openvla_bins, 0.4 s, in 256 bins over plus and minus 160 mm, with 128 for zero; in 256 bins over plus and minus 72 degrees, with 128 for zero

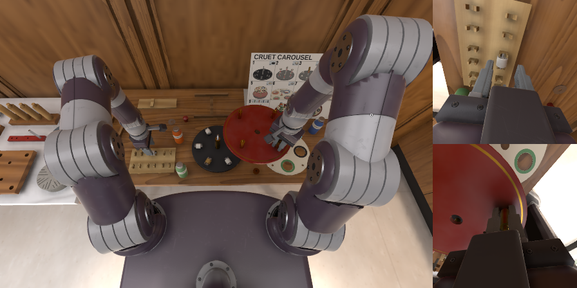R 228 3 740, -1 48 88, 71 62 -33, 16. L -287 17 871, 1 47 88, -3 -88 47, 41. Base. Head 0 62. Camera 839, 0 -47 -88

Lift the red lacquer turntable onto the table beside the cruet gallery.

202 141 142 128 128 128 21 128 128 128 128 128 128 110 128 128 128 128 128
